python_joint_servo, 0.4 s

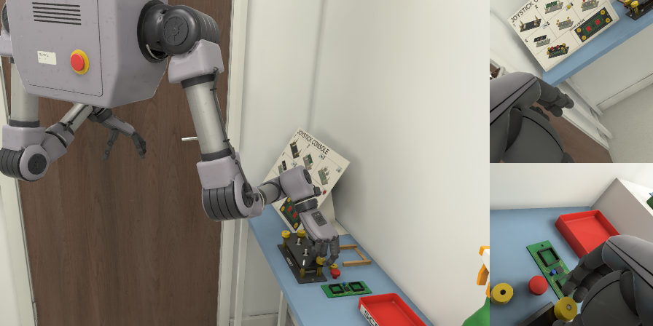R joints -10 20 89 -13 -95 117, 285 -507 866, 0 0 -100, -43 -90 0, 29, tips 15 25 124, 22 69 125, 5 69 125, -11 40 66, -27 37 59. L joints -17 -2 139 25 -94 -39, 320 189 1018, 0 0 -100, -70 72 0, 96, tips 15 12 123, 26 -105 124, 5 -106 125, -16 -106 122, -40 -102 103. Torso joints 615. Base. Camera -721 -684 1484, 87 37 -34, 41 -91 6
right.servo_j([-0.181, 0.351, 1.558, -0.230, -1.666, 2.038])
right.gripper.move(0.029)
right.move_thumb(0.015, 0.025, 0.124)
right.move_index(0.022, 0.069, 0.125)
right.move_middle(0.005, 0.069, 0.125)
right.move_ring(-0.011, 0.040, 0.066)
right.move_little(-0.027, 0.037, 0.059)
left.servo_j([-0.303, -0.029, 2.430, 0.430, -1.645, -0.675])
left.gripper.move(0.096)
left.move_thumb(0.015, 0.012, 0.123)
left.move_index(0.026, -0.105, 0.124)
left.move_middle(0.005, -0.106, 0.125)
left.move_ring(-0.016, -0.106, 0.122)
left.move_little(-0.040, -0.102, 0.103)
torso.move(0.615)
base.move(0.000, 0.000, 0.000)

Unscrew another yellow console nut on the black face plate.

right.servo_j([-0.180, 0.352, 1.555, -0.232, -1.661, 2.029])
right.gripper.move(0.022)
right.move_thumb(0.015, 0.028, 0.124)
right.move_index(0.022, 0.065, 0.125)
right.move_middle(0.005, 0.064, 0.125)
right.move_ring(-0.012, 0.040, 0.065)
right.move_little(-0.027, 0.038, 0.059)
left.servo_j([-0.303, -0.028, 2.430, 0.431, -1.645, -0.674])
